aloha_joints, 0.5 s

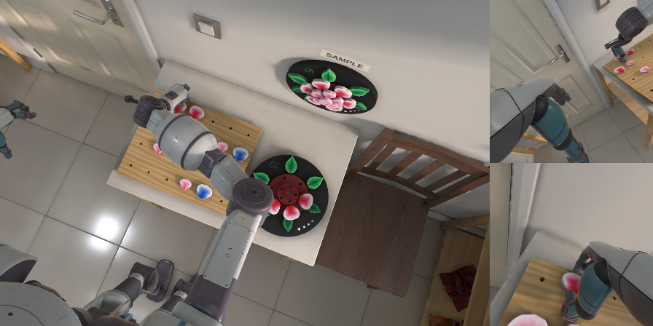R joints 68 7 -88 77 23 -81 93, 708 158 23, 1 0 -100, 96 -27 1, 25, tips 24 26 134, 25 90 135, 9 54 88. L joints 49 114 -72 133 47 -26 53, 379 521 235, 1 0 -100, -100 0 -1, 119, tips 22 14 152, 30 -130 154, 6 -130 154. Torso joints 561. Base. Camera 288 -267 1412, 21 8 -97, 36 -93 0
[0.847, 1.986, -1.256, 2.328, 0.828, -0.456, 0.926, 1.00, 0.022, 0.014, 0.152, 0.030, -0.130, 0.154, 0.006, -0.130, 0.154, 1.181, 0.118, -1.536, 1.336, 0.393, -1.421, 1.618, 0.21, 0.024, 0.026, 0.134, 0.025, 0.090, 0.135, 0.009, 0.054, 0.088, 0.561, 0.000, 0.000, 0.000]

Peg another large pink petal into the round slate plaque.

[0.848, 1.986, -1.256, 2.330, 0.827, -0.458, 0.927, 1.00, 0.022, 0.014, 0.152, 0.030, -0.130, 0.154, 0.006, -0.130, 0.154, 1.218, 0.156, -1.522, 1.416, 0.432, -1.467, 1.610, 0.09, 0.024, 0.034, 0.132, 0.026, 0.082, 0.133, 0.009, 0.054, 0.081, 0.561, 0.000, 0.000, 0.000]
